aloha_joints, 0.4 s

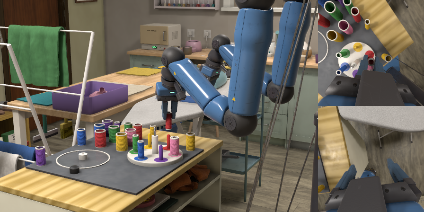R joints 17 2 123 6 -105 -14, 474 -313 143, 35 -1 -94, -1 -100 0, 94. L joints -18 0 126 11 -108 -27, 432 61 147, 23 -26 -94, -76 -65 0, 21. Torso joints 782. Base. Camera -383 1543 604, 48 -84 -24, -87 -50 -1
[-0.308, -0.004, 2.191, 0.192, -1.876, -0.475, 0.22, 0.292, 0.029, 2.141, 0.097, -1.828, -0.242, 1.00, 0.782, 0.000, 0.000, 0.000]

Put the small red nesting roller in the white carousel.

[-0.309, -0.051, 2.107, 0.186, -1.748, -0.500, 0.19, 0.293, 0.029, 2.141, 0.098, -1.828, -0.242, 1.00, 0.782, 0.000, 0.000, 0.000]
